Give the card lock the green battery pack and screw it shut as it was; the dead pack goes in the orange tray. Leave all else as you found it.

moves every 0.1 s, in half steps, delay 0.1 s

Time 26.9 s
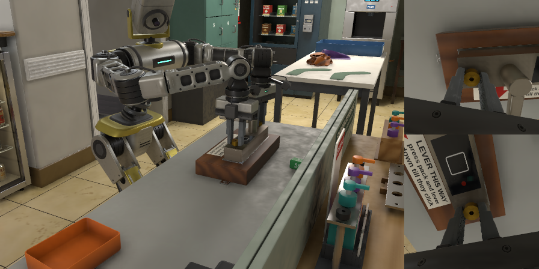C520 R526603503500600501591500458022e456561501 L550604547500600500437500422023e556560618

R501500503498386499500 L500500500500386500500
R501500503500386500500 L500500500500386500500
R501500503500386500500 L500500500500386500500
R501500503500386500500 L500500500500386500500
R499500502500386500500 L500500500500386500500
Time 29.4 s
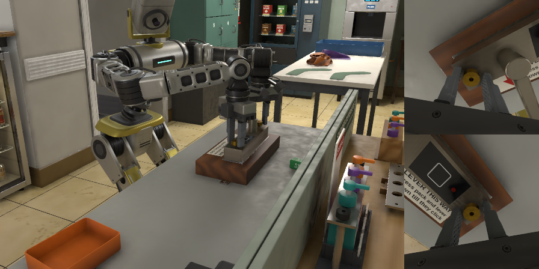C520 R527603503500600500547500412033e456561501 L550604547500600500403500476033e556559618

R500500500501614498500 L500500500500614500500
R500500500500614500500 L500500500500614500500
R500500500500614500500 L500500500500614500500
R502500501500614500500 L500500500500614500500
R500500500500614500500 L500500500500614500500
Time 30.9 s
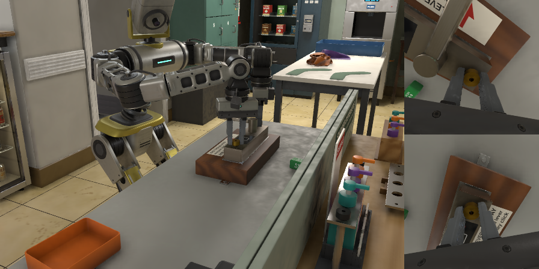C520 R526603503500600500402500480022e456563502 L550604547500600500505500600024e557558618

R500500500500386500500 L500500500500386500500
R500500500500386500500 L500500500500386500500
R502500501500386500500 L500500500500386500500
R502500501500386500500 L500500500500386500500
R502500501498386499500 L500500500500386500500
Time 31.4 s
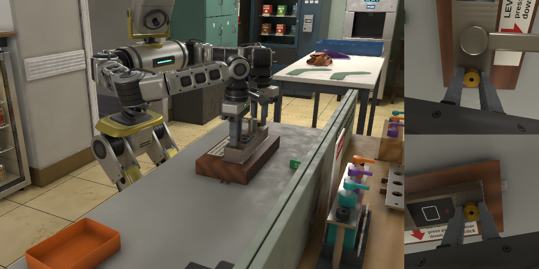C520 R526603503500600501468501405022e456562501 L550604547500600500416500554024e556558618

R502500501498386499500 L500500500500386500500
R502500501498384499500 L500500500500386500500e499510497
R502500501500384500500 L500500500498386499500
R502500501500386500500 L500500500498386499500
R501500503498386499500 L500500500500386500500
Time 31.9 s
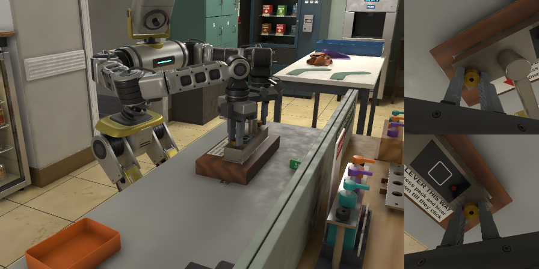C520 R526603503500600501566501425022e456561501 L550604547500600500411500455024e556560618

R501500503498386499500 L500500500500386500500
R501500503500386500500 L500500500498386499500
R501500503500386500500 L500500500498386499500
R501500503500386500500 L500500500500386500500
R501500503500384500500 L500500500500386500500
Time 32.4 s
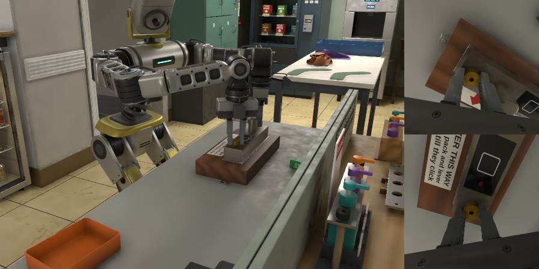C520 R527603503500600500598500519022e455560501 L550604547500600500494500400024e556560618

R501500503500384500500 L500500500498386499500
R499500502500386500500 L500500500498386499500
R499500502500386500500 L500500500500384500500
R499500502498394499500 L500500500500392500500
R499500502498432499500 L500500500498432499500
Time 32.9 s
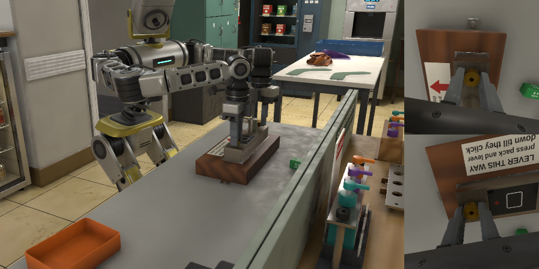C520 R527603503500600501533499594022e456560501 L550604547500600500584501445024e556561617

R499500502500474500500
L500500500500496500500
hold
hold
R499500502500546500511 L500500500500546500510
R499500502500594500500 L500500500500594500500
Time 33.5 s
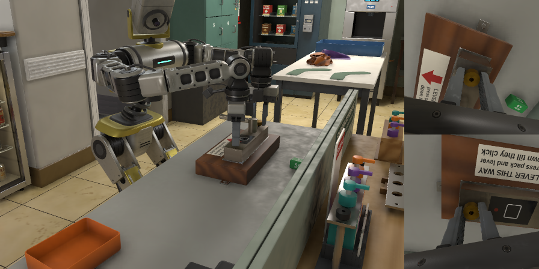C520 R527603503501600500513500599022e455560501 L550604547500600500593500463024e556561618

R499500502500614500500 L500500500500612500500
R500500500500614500500 L500500500500614500500
R500500500502614501500 L500500500500614500500
R500500500500614500500 L500500500500614500500
R500500500500614500500 L500500500500614500500
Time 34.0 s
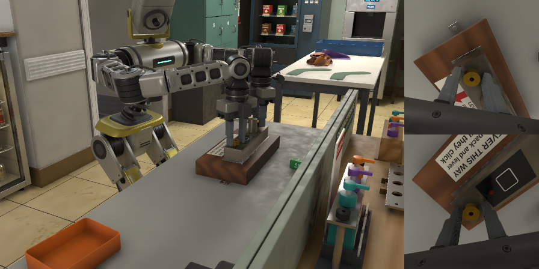C520 R527603503500600500588500547033e456560501 L550604547500600500524500403034e556560618

R500500500501614498500 L500500500500614500500
R498500499501614498500 L501498498500614500500
R498502499500614500500 L501498498500614500500
R500502500500614500500 L500500500500614500500
R502500501500614500500 L499500502500614500500
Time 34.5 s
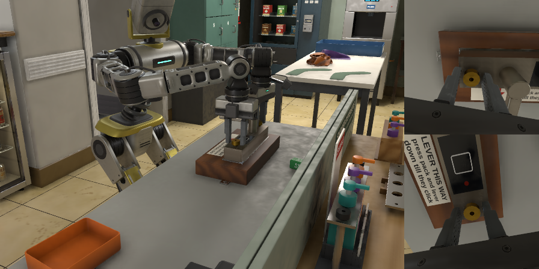C520 R526603503500600500585500447033e455561501 L550603547500600500428500431034e556559618

R500498500500614500500 L500500500500614500500
R500500500501614498500 L500500500500614500500
R500500500501614498500 L500500500500614500500
R500500500500614500500 L500500500500614500500
R500500500500614500500 L500500500500614500500
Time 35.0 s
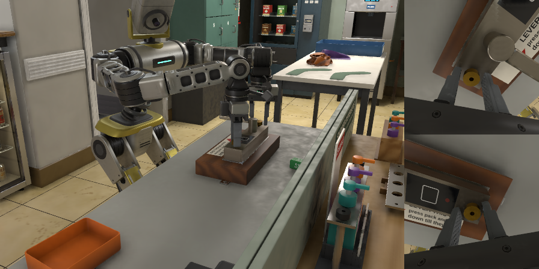C520 R527603503500600500497500400033e456562501 L550603547500600500404500528034e556559618

R500500500500614500500 L500502500500614500500
R500500500500614500500 L500500500500614500500
R500500500500614500500 L500500500502614501500
R500500500501614498500 L500500500502614501500
R500500500501600498480 L498500499500598500479
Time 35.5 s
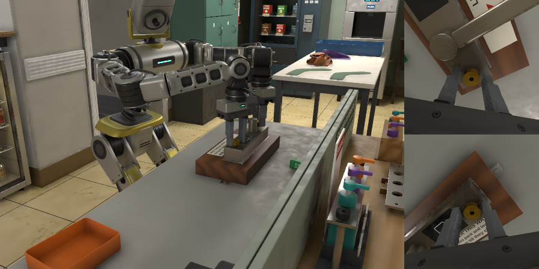C520 R527603503500600500412500453033e456563502 L550604547500600500476500597034e556558618

R500500500500522500500 L500500500500520500500
R500500500499436502500 L500500500500438500500
R500500500499394502500 L501498498500394500500
R500498500500386500500 L500498500500386500500
R500498500500386500500 L500498500500386500500
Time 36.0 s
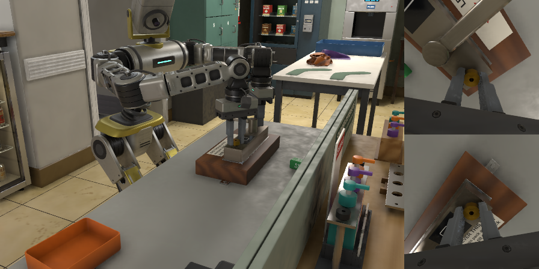C520 R526603503500600500413500451024e456563501 L550604547500600500474500596022e556558618

R500498500499386502500 L500498500500386500500
R502498501499386502500 L500498500500386500500
R502498501500386500500 L500498500500386500500
R502498501498386499500 L500498500500386500500
R502498501498386499500 L500498500500386500500
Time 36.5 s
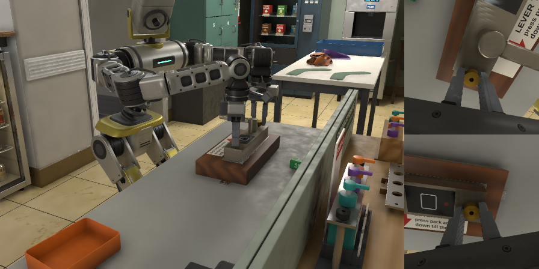C520 R526603503500600501498501400024e456562501 L550603547500600500403500526022e556558618

R502498501500386500500 L500498500500386500500
R502498501500386500500 L500496500500386500500e499508497
R502498501500384500500 L499496502500386500500
R501496503500384500500 L499496502500386500500
R501496503500386500500 L500496500500386500500
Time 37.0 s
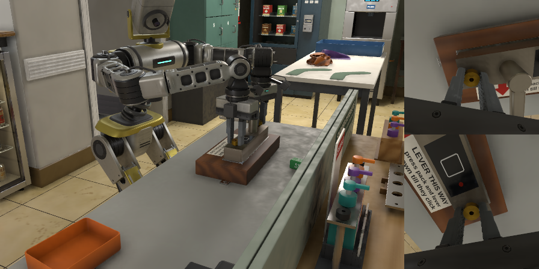C520 R526603503500600501586501449024e456561501 L550603547500600500429500429022e556560618

R501496503500386500500 L498496499500386500500
R501496503500386500500 L498496499500386500500
R501496503500386500500 L498496499500386500500
R499496502500386500500 L500498500500386500500
R499500502500386500500 L500500500500386500500
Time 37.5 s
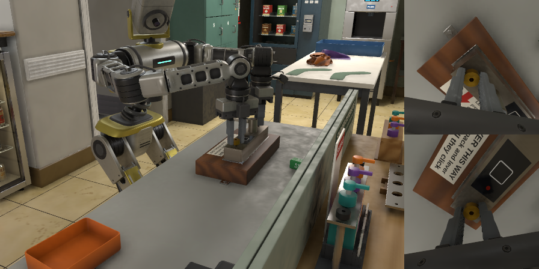C520 R527602503500600500587500549024e456560501 L550603547500600500526500403022e556560618

R499500502500386500500 L500500500500386500500
R500498500500394500500 L498500499500394500500
R500498500500432500500 L498500499500432500500
R500500500500474500500 L500500500500474500500
hold
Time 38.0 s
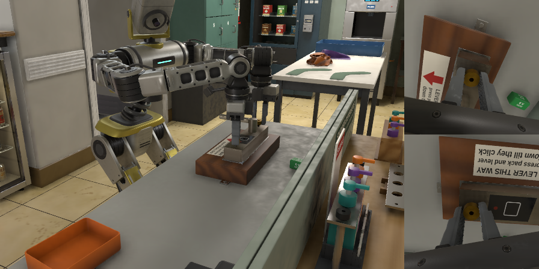C520 R527602503500600500515500599024e455559501 L550603547500600500592500461022e556560617

hold
R500496500 L500494500
R500490500500502500500 L500488500
R500480500500510500500 L500482500500510500500
R498476499500520500500 L500478500500520500500
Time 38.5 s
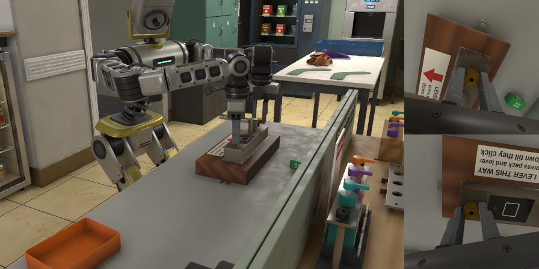C520 R527601503500600500514500599024e455559501 L550601547500600500593500462022e556560617

R496476500500528500500 L498476504500528500500
R489480499500532500500 L494480508500532500500
R471490499500536500500 L483490525500536500500e512486521
R450502498500536500500 L473500540500536500500e520488541
R438508499502536501500 L468508551500536500500
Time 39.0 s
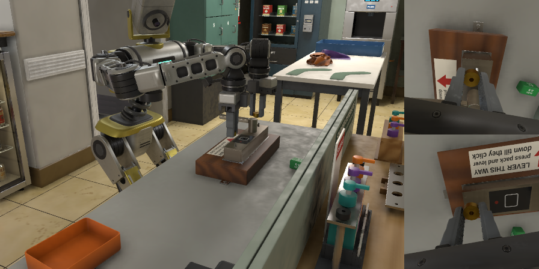C520 R522596503500600500541500591024e453557500 L548597550500600500578500438022e557557619

R437512500502538501500 L467512553502538501500
R446518500500538500500 L471518546502538501500
R458526499500538500500 L476524535502538501500
R472532498502536501500 L484532523500536500500
R485536499502536501500 L493536514500536500500
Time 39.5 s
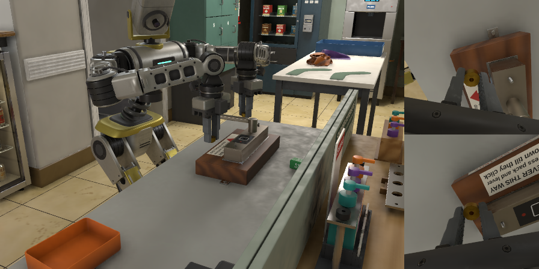C520 R508601503500600500570500571024e439561495 L540601562500600500552500415022e562559629

R494542499500538500500 L497540505500538500500
R498544499500538500500 L499542502500536500500
R500542500500534500500 L500542500500534500500
R502536501500530500500 L500536500500530500500
R502524501500526500500 L500524500500526500500
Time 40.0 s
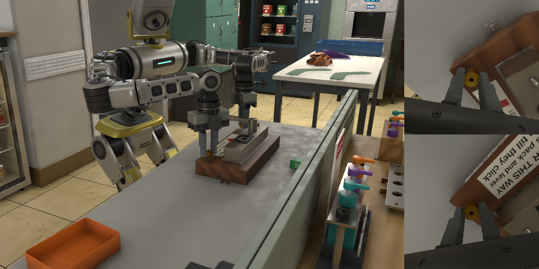C520 R507612502500600500589500545024e436565495 L540612563500600500522500402022e562564631

R500512500500520500500 L500512500500522500500
R500506500500512500500 L500504500500512500500
hold
hold
R500500500500500500500
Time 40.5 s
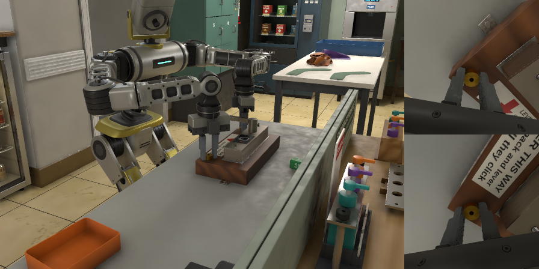C520 R507614502500600500595500533024e436567495 L540615563500600500509500400022e562566632

hold
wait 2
R500500500500500500512 L500502500500500500514
hold
L500500500
R500490500500498500500 L500488500
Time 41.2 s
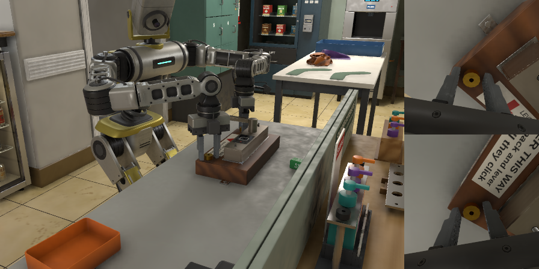C520 R507614502500600500595500532036e436567495 L540615563500600500509500400036e562566632

R500478500 L500474500
R501470503507506499500 L503462499499506493500
R500470504516514499500 L505456498495512482500
R502470505523518498500 L505450498494514475500
R504468506528522498500 L505446498494516471500
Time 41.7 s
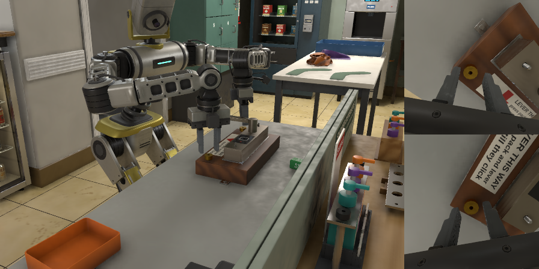C520 R507608503501600508596497527036e436565495 L540606563508600498504497400036e562561631

R507468508528522498500 L507448495494518471500e495450493
R510470507528522498500 L507450490494518471500e492440494
R513474509528522498500 L505456485494518471500e486444487
R516478508528524498538 L503462479494518471508
R519480507528524498500 L505468471494518471500
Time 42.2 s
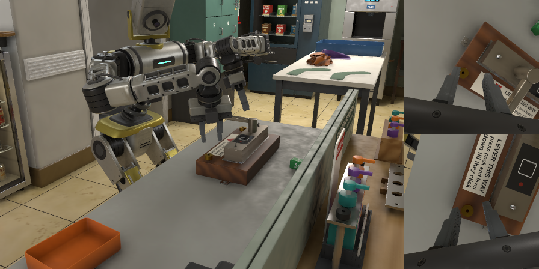C520 R510600505507594532599491505036e436565495 L542593561534593489486493401036e560548629

R522482509528522498500 L503474466494518471500
R525486508526522497500 L500482460494518471500
R528488507526522497500 L498488454493518470500
R530490508528522498500 L499492448493518470500
R534494508528522498500 L498496445494518471500
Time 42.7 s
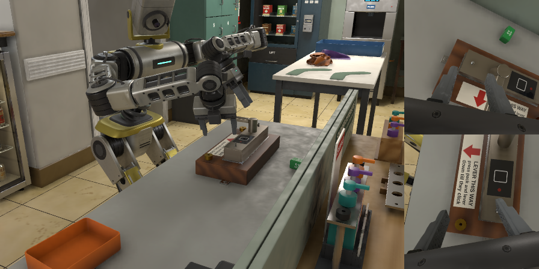C520 R515596507517585550598490484074e438567496 L542588552553582478470494405044e556542622

R536498509528524498500 L497500443494516471500
R539498508526524497500 L496500445494516472500
R539498508526522497500 L497500456495514478500
R537500507525520499500 L497500470496510485500
R530500506521516499500 L498500481497506492500
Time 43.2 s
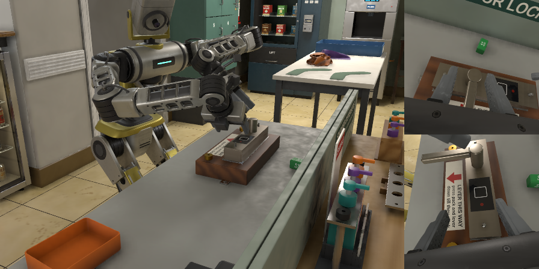C520 R526595509532568566592496460074e442571497 L541588537568564465454500411044e549541612

R523500503514512498500
R513498502508508497500
R504500502 L499500502500500500500
hold
L500500500
